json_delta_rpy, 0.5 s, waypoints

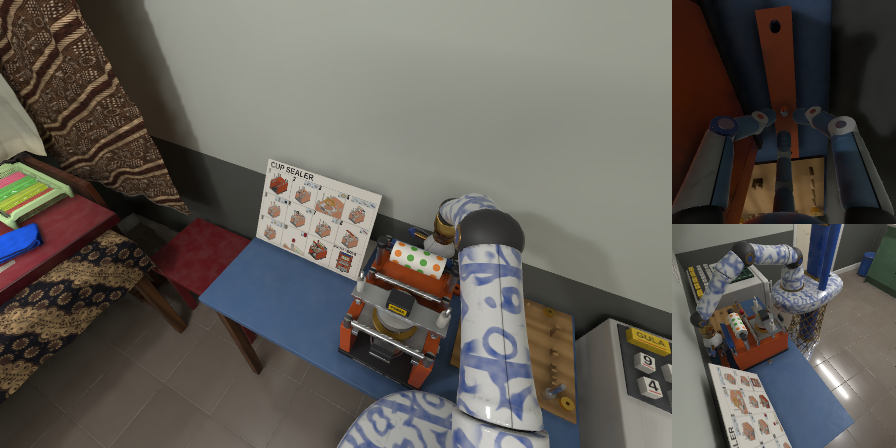R 641 55 817, 0 0 -100, 66 -76 0, 23, tips 0 -19 146, 17 10 146, -17 10 147. Base. Camera 16 176 1605, 66 21 -72, 31 -95 0

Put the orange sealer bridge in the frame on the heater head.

{"arm": {"position": {"x": -0.6, "y": -0.2, "z": -28.4}, "grip": 0.04, "thumb": {"thumb_x": 0.0, "thumb_y": 9.1, "thumb_z": 0.0}, "index": {"index_x": -7.4, "index_y": -4.8, "index_z": 0.1}, "middle": {"middle_x": 8.4, "middle_y": -4.3, "middle_z": 0.1}}, "base": {"forward": 0.0, "left": -0.1, "turn_left": 0.0}}
